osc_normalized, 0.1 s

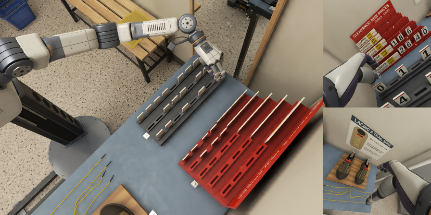R 497 6 506, 0 0 -100, 100 0 0, 96, tips 15 -12 123, 21 106 124, 4 106 125, -13 107 122, -28 104 102. L 371 786 118, 42 2 -91, -90 -4 -42, 20, tips 16 -44 123, 21 -83 128, 4 -76 125, -9 -33 67, -20 -33 62. Base. Camera 713 439 990, -37 10 -92, 55 82 -13

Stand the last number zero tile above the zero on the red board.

[0.000, 0.000, 0.000, 0.000, 0.000, 0.000, -1.00, 0.000, 0.000, 0.000, 0.000, 0.000, 0.000, 0.000, 0.000, 0.000, 0.000, 0.000, 0.000, 0.000, 0.000, 0.000, -0.041, 0.046, -0.052, -0.002, -0.005, -0.001, 0.57, 0.000, 0.000, 0.000, 0.000, 0.000, 0.000, 0.000, 0.000, 0.000, 0.000, 0.000, 0.000, 0.000, 0.000, 0.000, 0.000, 0.000, 0.000]
